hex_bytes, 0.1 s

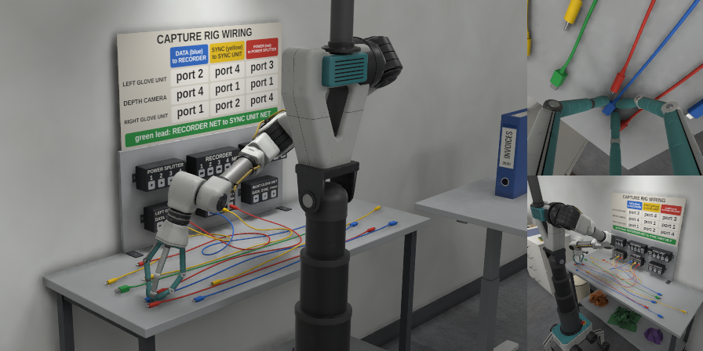R -272 833 1908, -29 95 -12, 76 15 -63, 15, tips 0 -17 200, 7 4 195, -14 9 199. Base. Camera 843, 0 26 97, 100 -1 0

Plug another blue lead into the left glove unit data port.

800800800800800800E2F800800800800800800800800800800800800
